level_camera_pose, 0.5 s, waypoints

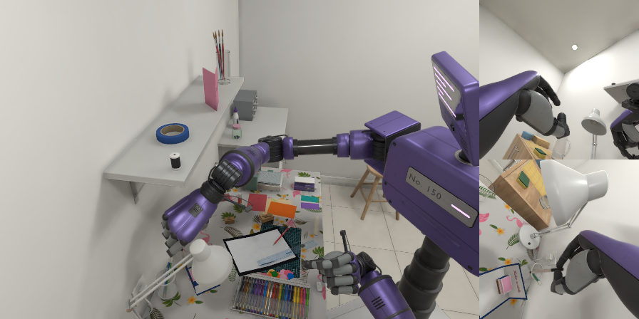R -237 889 791, -43 88 21, -52 -5 -85, 0, tips 28 63 195, 32 98 198, 11 78 113, -18 74 100, -38 72 91. L 220 865 680, -97 -12 -19, -22 75 62, 13, tips 30 -54 195, 30 -111 198, 11 -76 130, -18 -70 115, -37 -68 104. Camera 1149, -1 54 84, 100 1 0
R441722448457588521448495415000t500500500i500500500m500500500r500500500l500500500 L555716420403488481478575562013t500500500i500500500m500500500r500500500l500500500

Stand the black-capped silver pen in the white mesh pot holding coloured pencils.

R428725444449580533448502415000t500503499i501496498r500501499l501500500 Li500501500r501500500l501500500
